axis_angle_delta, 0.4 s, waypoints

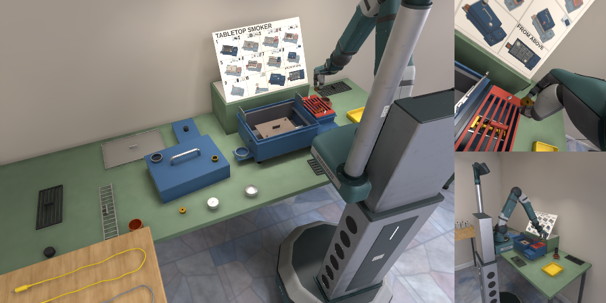R 517 -48 196, 0 -1 -100, 99 -13 0, 10, tips 16 29 124, 16 63 126, 7 45 62. Base. Camera -532 672 960, 70 -18 -69, -28 -96 -3

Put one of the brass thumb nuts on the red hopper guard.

position: 1.3 2.6 -1.9; rotation: 0.14 -0.02 0.99 3.1; gripper: 0.0; thumb: 0.1 1.7 -0.5; index: 0.2 -1.6 -0.5; middle: 0.0 0.0 0.0
base: 0.0 0.0 0.0
